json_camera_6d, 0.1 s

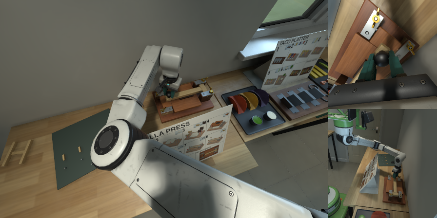R 29 -83 597, 0 45 89, -91 -37 18, 32. Base. Head -17 63. Camera 619, 0 -45 -89
{"arm": {"position": [0.029, -0.083, 0.597], "rotation": [-0.416, 0.811, -0.412, -0.910, -0.373, 0.184], "gripper": 0.032}, "base": [0.000, 0.000, 0.000], "head": [-0.299, 1.100]}

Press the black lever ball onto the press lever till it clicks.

{"arm": {"position": [0.028, -0.081, 0.599], "rotation": [-0.416, 0.811, -0.411, -0.909, -0.371, 0.188], "gripper": 0.023}, "base": [0.000, 0.000, 0.000], "head": [-0.298, 1.100]}
